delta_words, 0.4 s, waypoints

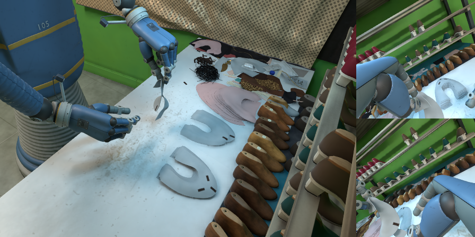R -108 751 722, 67 40 62, 70 -5 -72, 15, tips 26 46 198, 28 104 200, 11 70 119, -18 64 106. L 3 636 829, 21 95 -22, -79 30 53, 0, tips 26 -71 195, 29 -96 198, 11 -72 101, -19 -68 90. Camera 916, 8 72 69, 99 -11 0

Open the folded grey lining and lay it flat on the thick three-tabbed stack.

R right 0 close 1t500501500i500500500m500501499r500500500 L right 0 open 1t504476490i504525490m500501500r500500500
